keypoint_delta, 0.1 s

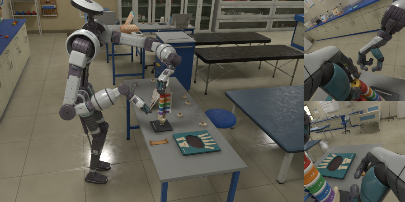R 19 1035 1817, 67 71 21, 29 1 -96, 7, tips 24 39 134, 27 78 136, 9 54 92. L 107 891 1874, 0 100 1, 53 -1 85, 21, tips 21 -37 153, 34 -79 155, 8 -79 154. Base. Camera 1210, 2 46 89, 100 -3 0

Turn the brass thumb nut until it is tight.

R500499501499500503502500494t500500500m500500500 L499500502487501508514500485t500503500i500497500m500498500 B500500500
